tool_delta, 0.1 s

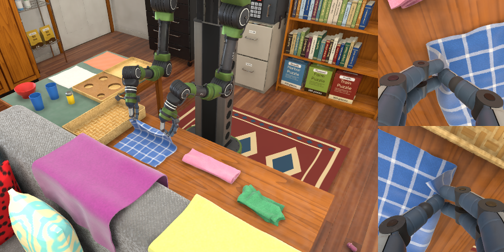R -309 950 1333, 1 100 0, 10 0 99, 0, tips 0 -5 146, 12 7 147, -12 6 147. L -114 949 1193, 0 100 0, -85 0 -52, 0, tips 0 5 146, 12 -5 147, -12 -6 147. Base. Camera 1065, -1 61 80, 100 2 0

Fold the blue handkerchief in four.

R536449524501501507500t500513494i500490496m500490496 L521559524499500498500t500487494i500511495m500509496 B500500500
